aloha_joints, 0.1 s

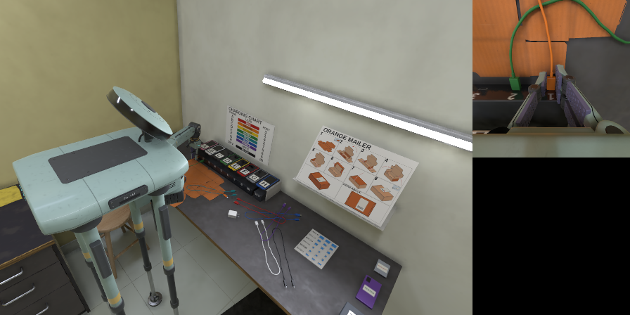R joints -68 88 86 50 -86 -92 18, 721 469 793, 0 0 -100, 0 100 0, 15. Torso joints 619. Base. Camera -204 -777 1808, 62 56 -55, 70 -71 8
[-1.192, 1.544, 1.506, 0.871, -1.507, -1.606, 0.322, 0.12, 0.619, 0.000, 0.000, 0.000]

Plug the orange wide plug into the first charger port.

[-1.215, 1.542, 1.502, 0.908, -1.507, -1.606, 0.310, 0.00, 0.619, 0.000, 0.000, 0.000]
